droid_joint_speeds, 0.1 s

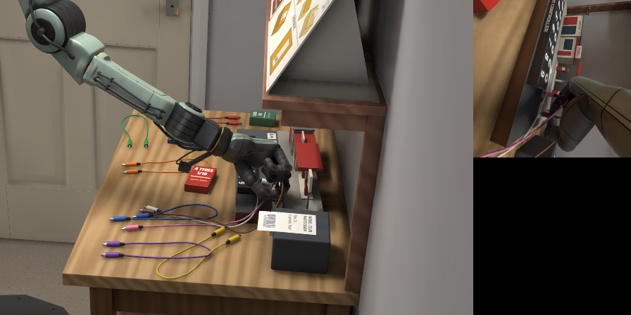R joints 27 18 50 69 -20 -144, 703 -261 59, 54 -60 -59, 75 66 1, 0, tips 22 42 129, 25 65 132, 8 54 77, -13 52 68. Torso joints 829. Camera 402 -1720 866, 12 89 -44, 99 -11 5

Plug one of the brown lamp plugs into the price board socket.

[0.00, 0.00, -0.02, 0.07, 0.01, -0.08, 1.00, 0.005, 0.010, -0.005, 0.005, -0.005, -0.010, 0.000, 0.000, 0.000, 0.000, 0.000, 0.000, 0.000]
